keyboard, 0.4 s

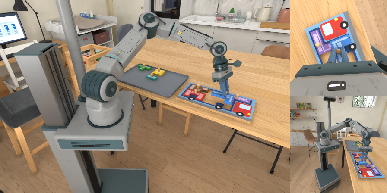R 402 479 740, 27 92 -30, -77 2 -64, 15. Base. Camera 555, -1 56 83, 100 2 0

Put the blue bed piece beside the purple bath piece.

> d3 f15 s1 e1 x7
